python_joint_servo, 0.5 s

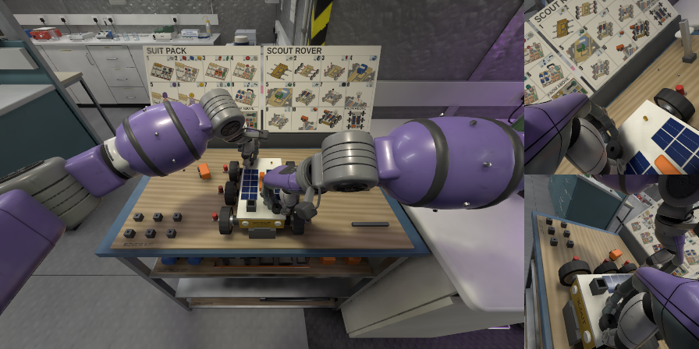R joints 112 46 -96 129 55 -58 49, 428 -36 956, 0 0 -100, 73 68 0, 15, tips 12 31 124, 25 61 125, 5 60 125, -10 43 56. L joints 94 27 -69 93 45 -76 48, 597 36 956, -1 0 -100, -97 24 1, 31, tips 15 -24 124, 24 -69 125, 7 -70 125, -10 -40 65. Torso joints 436. Base. Head 0 45. Camera 165 0 1323, 71 0 -70, 0 -100 0
right.servo_j([1.951, 0.808, -1.683, 2.250, 0.961, -1.011, 0.864])
right.gripper.move(0.015)
right.move_thumb(0.012, 0.031, 0.124)
right.move_index(0.025, 0.061, 0.125)
right.move_middle(0.005, 0.060, 0.125)
right.move_ring(-0.010, 0.043, 0.056)
left.servo_j([1.644, 0.473, -1.210, 1.622, 0.784, -1.320, 0.830])
left.gripper.move(0.031)
left.move_thumb(0.015, -0.024, 0.124)
left.move_index(0.024, -0.069, 0.125)
left.move_middle(0.007, -0.070, 0.125)
left.move_ring(-0.010, -0.040, 0.065)
torso.move(0.436)
base.move(0.000, 0.000, 0.000)
head.move(0.001, 0.780)

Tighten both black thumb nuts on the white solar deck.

right.servo_j([1.932, 0.776, -1.664, 2.272, 0.882, -1.124, 1.038])
right.gripper.move(0.000)
right.move_thumb(0.025, 0.065, 0.108)
right.move_index(0.021, 0.044, 0.118)
right.move_middle(0.006, 0.045, 0.118)
right.move_ring(-0.010, 0.042, 0.056)
left.servo_j([1.640, 0.447, -1.209, 1.623, 0.724, -1.388, 0.948])
left.gripper.move(0.030)
left.move_ring(-0.010, -0.040, 0.066)
